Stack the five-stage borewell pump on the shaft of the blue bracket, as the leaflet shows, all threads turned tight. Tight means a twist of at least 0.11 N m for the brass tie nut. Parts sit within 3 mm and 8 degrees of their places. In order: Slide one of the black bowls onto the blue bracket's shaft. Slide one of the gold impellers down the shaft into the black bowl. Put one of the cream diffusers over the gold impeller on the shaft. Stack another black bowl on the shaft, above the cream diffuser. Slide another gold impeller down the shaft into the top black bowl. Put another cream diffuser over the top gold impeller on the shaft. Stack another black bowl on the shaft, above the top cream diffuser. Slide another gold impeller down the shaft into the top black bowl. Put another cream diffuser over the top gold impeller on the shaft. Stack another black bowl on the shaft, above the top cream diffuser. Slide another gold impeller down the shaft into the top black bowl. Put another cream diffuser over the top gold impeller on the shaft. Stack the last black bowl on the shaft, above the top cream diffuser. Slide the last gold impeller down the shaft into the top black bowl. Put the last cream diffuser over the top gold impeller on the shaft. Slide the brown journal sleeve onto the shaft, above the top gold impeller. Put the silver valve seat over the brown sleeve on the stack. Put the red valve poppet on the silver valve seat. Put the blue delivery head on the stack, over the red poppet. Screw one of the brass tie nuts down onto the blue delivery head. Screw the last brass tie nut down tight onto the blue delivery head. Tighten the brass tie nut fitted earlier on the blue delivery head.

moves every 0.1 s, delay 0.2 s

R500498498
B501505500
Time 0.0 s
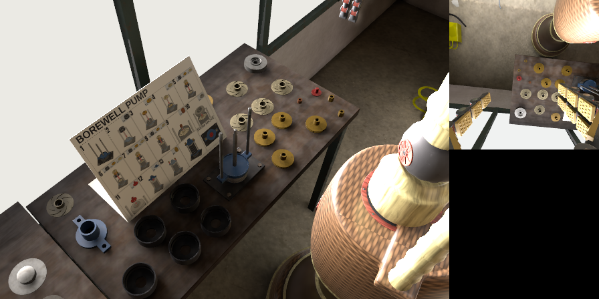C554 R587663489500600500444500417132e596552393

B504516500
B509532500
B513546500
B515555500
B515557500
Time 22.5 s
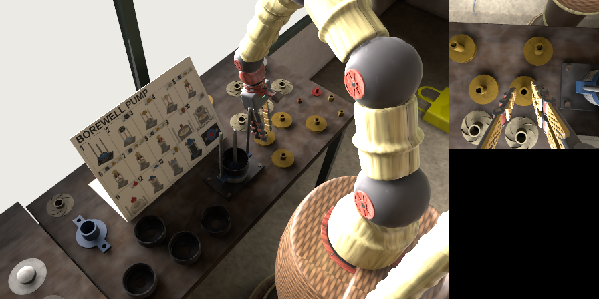C554 R528754455521597485440500420032e537597417

hold
hold
hold
hold
R500497498
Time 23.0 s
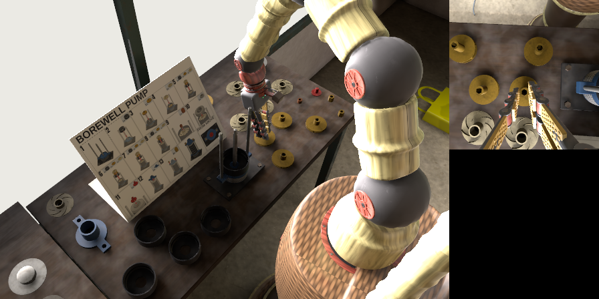C554 R528754455521597485440500420018e537597417

R500492498
R500484499
R500471499
R500459499
R500449499
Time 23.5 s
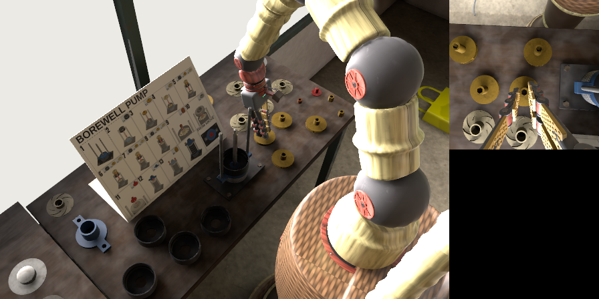C554 R528752455521597485440500420018e537595415

R500443500
R500440499
R500440499
R500441498
R499443497499501500500
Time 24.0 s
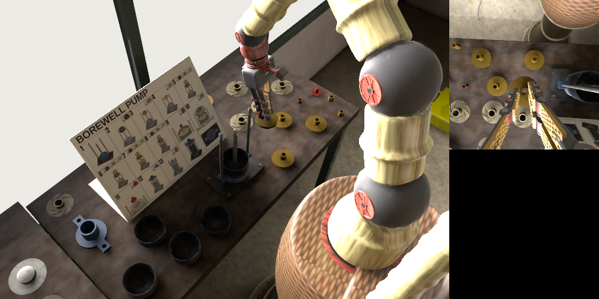C554 R528728455520597485440501420018e542580404

R496446493499502500500
R492450488
R486454479499502499500
R480456473499503499500
R476460468499503500500
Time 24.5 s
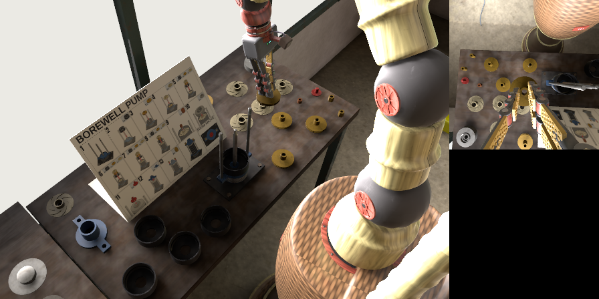C554 R526701453520597485439500421018e548566390

R474464465499503500500
R472474461499503500500
R470485459499503500500
R470497460499503500500
R473506464
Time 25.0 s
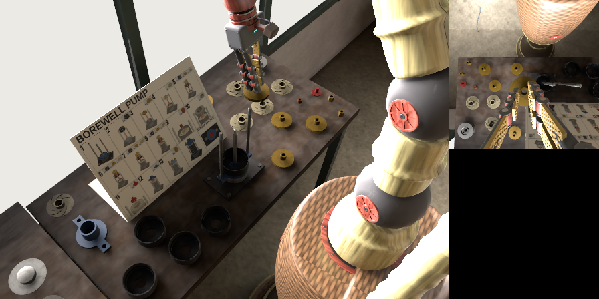C554 R515683437520597484435501424018e549558375

R479517471499502501500
R486524480499502501500
R493526489
R497525495e486506513
R499519498
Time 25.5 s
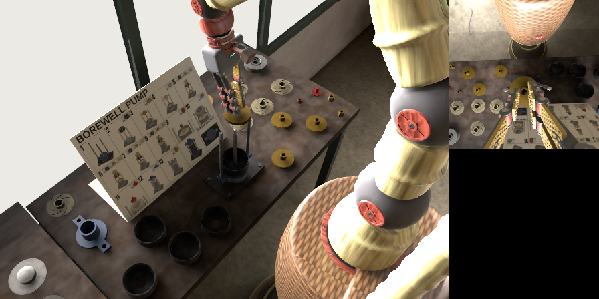C554 R503688421520597483432500426018e546558370

R500512499
R501505499
hold
hold
hold
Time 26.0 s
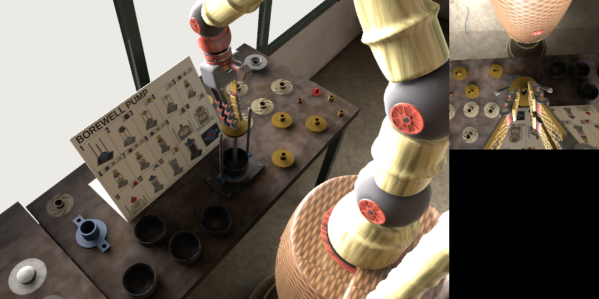C554 R502697420519596482432500427018e542561374

hold
R501499500
hold
hold
hold
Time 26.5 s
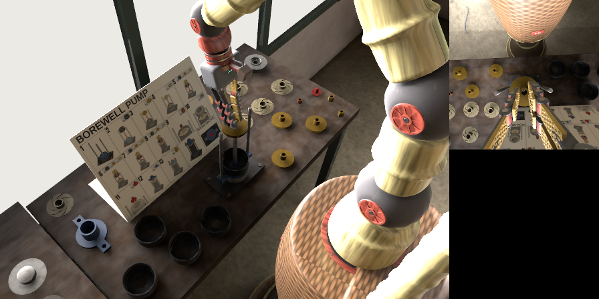C554 R502697420519596482432500427018e542561374

R502503500
R503509500
R502515500
R501516500501500500500
R500519500
R501524499
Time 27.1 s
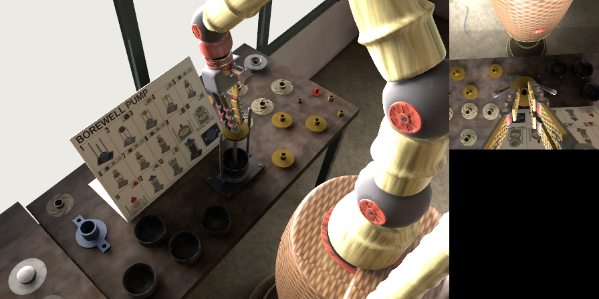C554 R502702420519596482432500427018e540562376

R501533499
R500539499
R500543499
R500543500
R500540500
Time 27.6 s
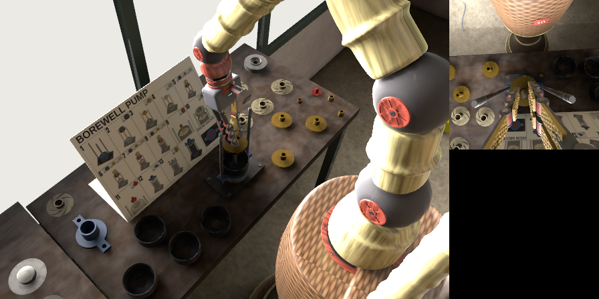C554 R502718420520596482432500427018e534569383

R500535500
R500528499
R500521499
R500513500
R500508500
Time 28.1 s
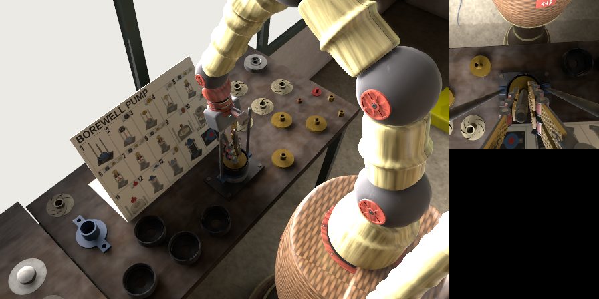C554 R502737420520596482432501427018e526580392

R500503499
hold
hold
R500499499500500500511
hold
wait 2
